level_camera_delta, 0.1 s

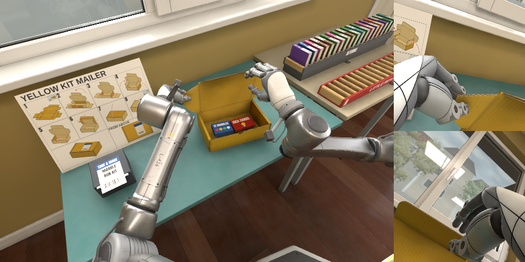R 144 394 548, -38 41 83, -17 -91 37, 21, tips 16 32 134, 24 70 135, 7 69 135, -12 67 131. L -70 475 587, 61 62 50, 63 -1 -77, 0, tips 17 -42 134, 25 -56 135, 7 -60 136, -12 -62 130. Base. Camera 649, -5 75 66, 100 7 0

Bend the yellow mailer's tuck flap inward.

R551502514496505501518t498491500i500508500m500510500r501511500 L501500500500500500500t499491496i499504499m499505497r500501501 B500500500
